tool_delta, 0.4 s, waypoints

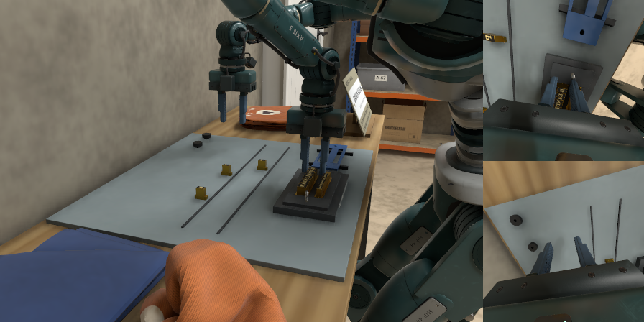R -24 264 1061, 0 100 0, 94 0 -34, 42. L 147 307 810, 0 100 0, 94 0 -35, 25. Base. Camera 355, 0 34 94, 100 1 0

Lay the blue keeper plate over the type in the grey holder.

R500500500 L517501475 B500500500
